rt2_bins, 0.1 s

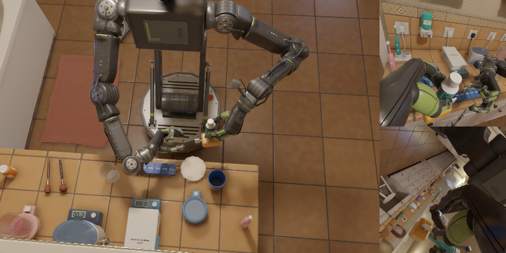R 462 79 161, -16 99 -2, -97 -16 -20, 40, tips 15 19 124, 24 74 125, 6 74 125, -10 40 66, -21 39 60. L 444 197 261, 8 -75 -66, -100 -4 -8, 21, tips 14 -26 124, 23 -62 125, 5 -62 125, -10 -43 56, -22 -42 51. Camera 905 181 1474, -36 -5 -93, -8 100 -3

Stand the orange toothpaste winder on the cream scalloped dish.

0 129 120 128 122 104 131 148 128 128 128 128 128 128 128 128 128 128 128 128 128 128 128 139 121 126 126 131 142 238 128 128 128 128 128 128 128 128 128 128 128 128 128 128 128
